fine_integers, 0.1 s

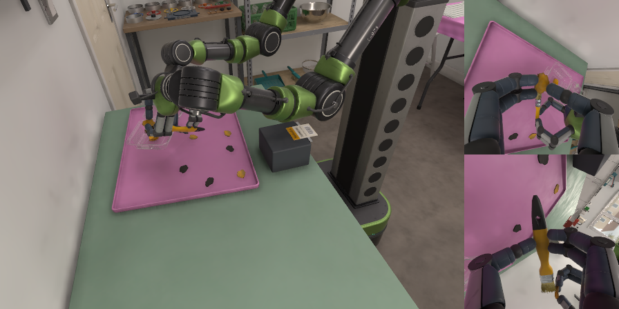R 644 191 929, -15 85 -50, -63 31 71, 15, tips 0 -16 129, 12 16 130, -12 16 131. L 739 253 1015, 50 -37 -78, 15 -85 50, 11, tips 0 15 129, 12 -13 131, -12 -13 130. Base. Camera 663 900 1411, -14 -75 -64, -97 25 -7
64382,19077,92858,-9672,23576,14355,1494,0,-1629,12856,1151,1592,12982,-1151,1559,13052,73901,25284,101503,25661,3795,6397,1105,0,1513,12861,1151,-1302,13091,-1151,-1303,13037,0,0,0

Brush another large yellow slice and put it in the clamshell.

65709,19603,93338,-9691,23575,14351,8,0,-437,12180,1151,449,12349,-1152,668,12573,73926,25284,101470,25653,3800,6379,0,0,1008,12619,1151,-918,12861,-1152,-876,12908,-16,2,1
